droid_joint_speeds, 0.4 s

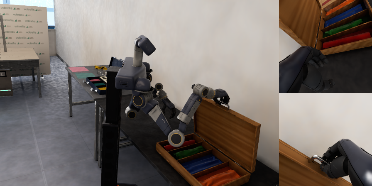R joints 30 59 -29 104 49 -77 2, 577 -122 1289, 48 29 -83, 71 43 56, 0, tips 15 41 123, 21 55 125, 4 54 125, -13 56 122, -27 59 109. L joints 29 -12 -20 144 22 -105 -33, 294 151 1030, -1 -1 -100, -84 54 0, 44, tips 15 -17 125, 21 -76 125, 4 -76 125, -12 -77 122, -28 -79 109. Torso joints 687. Base. Camera 69 -1440 1799, 0 94 -35, 100 4 8

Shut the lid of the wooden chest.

[0.21, -0.32, 0.06, 0.36, 0.08, 0.01, -0.10, 0.97, 0.000, -0.011, 0.004, 0.000, 0.000, 0.000, 0.000, 0.000, 0.000, 0.000, -0.002, 0.000, 0.000, 0.000, 0.000, 0.00, 0.00, 0.00, 0.00, 0.00, 0.00, 0.00, 0.54, 0.000, 0.000, 0.000, 0.000, 0.000, 0.000, 0.000, 0.000, 0.000, 0.000, 0.000, 0.000, 0.000, 0.000, 0.000, 0.000, 0.000, 0.000, 0.000]
